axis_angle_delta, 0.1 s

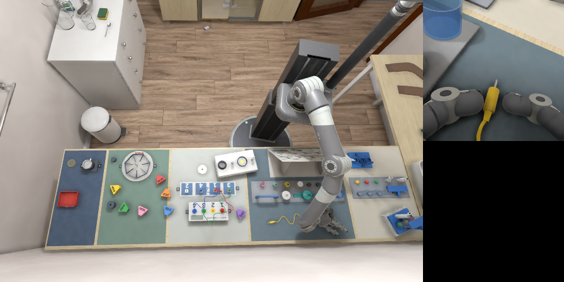R 572 375 793, -36 76 -54, 84 51 17, 19, tips 0 -22 158, 30 122 159, 0 20 160, -30 124 157. Base. Camera 765 -396 2279, -33 -3 -94, -18 98 3

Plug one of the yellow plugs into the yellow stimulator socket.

position: 0.0 0.1 -0.2; rotation: 0.66 -0.73 0.16 0.5; gripper: 1.1; thumb: 0.0 0.4 0.0; index: 0.0 0.3 -0.3; middle: 0.0 -0.5 0.0; ring: 0.0 0.0 0.0
base: 0.0 0.0 0.0
